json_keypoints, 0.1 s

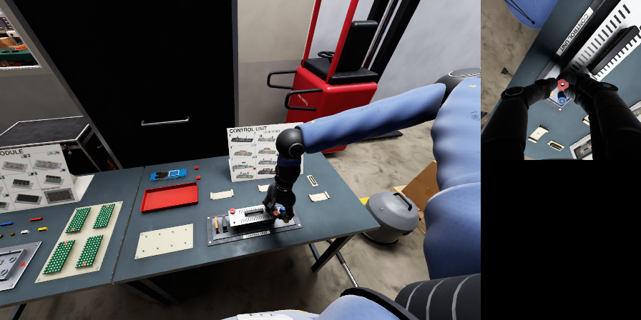R 491 -251 102, 0 0 -100, 83 56 0, 10, tips 0 -17 176, 15 14 177, -15 16 178. Base. Head -12 43. Camera 138 -24 778, 71 -14 -68, -20 -98 0
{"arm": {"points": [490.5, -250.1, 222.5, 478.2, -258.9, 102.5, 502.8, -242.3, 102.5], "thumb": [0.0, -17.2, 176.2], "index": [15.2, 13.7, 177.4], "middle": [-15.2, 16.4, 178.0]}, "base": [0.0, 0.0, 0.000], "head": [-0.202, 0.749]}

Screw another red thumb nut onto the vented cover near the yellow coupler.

{"arm": {"points": [490.2, -247.8, 223.3, 480.5, -250.3, 103.3, 500.1, -246.4, 103.3], "thumb": [0.0, -4.6, 170.7], "index": [15.2, 6.6, 174.5], "middle": [-15.2, 6.6, 174.5]}, "head": [-0.204, 0.750]}
